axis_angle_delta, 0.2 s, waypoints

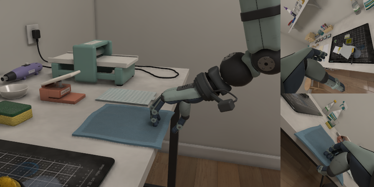R 416 -249 8, 18 -21 -96, 67 -68 28, 33, tips 12 17 104, 18 62 105, 3 63 106, -11 62 102. L 558 -68 371, 0 0 -100, -100 0 0, 81, tips 13 10 103, 18 -89 104, 3 -89 105, -11 -90 102. Camera 747 209 275, -47 -82 -32, -87 49 1

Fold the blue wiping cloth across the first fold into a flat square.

right position: -0.1 0.3 -0.2; rotation: -0.71 -0.69 0.13 4.0; gripper: 3.3; thumb: 0.0 0.0 0.0; index: 0.0 0.0 0.0; middle: 0.0 -0.2 -0.1
left position: 0.0 0.0 0.0
